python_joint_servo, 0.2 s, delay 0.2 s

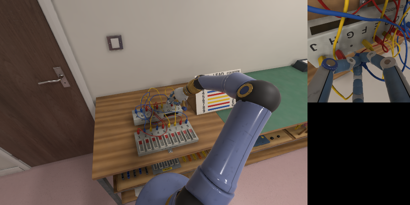R joints 59 44 44 94 12 41 -89, 599 -127 913, 41 46 -79, 45 65 61, 2, tips 0 -4 142, 11 3 145, -11 4 145. Torso joints 480. Base. Head -15 44. Camera 20 130 1509, 70 -19 -69, -26 -97 0
arm.servo_j([1.035, 0.770, 0.769, 1.639, 0.202, 0.718, -1.559])
arm.gripper.move(0.002)
arm.move_thumb(0.000, -0.004, 0.142)
arm.move_index(0.011, 0.003, 0.145)
arm.move_middle(-0.011, 0.004, 0.145)
torso.move(0.480)
base.move(0.000, 0.000, 0.000)
head.move(-0.263, 0.765)

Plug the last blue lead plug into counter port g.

arm.servo_j([1.034, 0.793, 0.764, 1.642, 0.201, 0.707, -1.567])
arm.gripper.move(0.016)
arm.move_thumb(0.000, -0.002, 0.141)
arm.move_index(-0.024, -0.005, 0.119)
arm.move_middle(0.022, -0.005, 0.120)
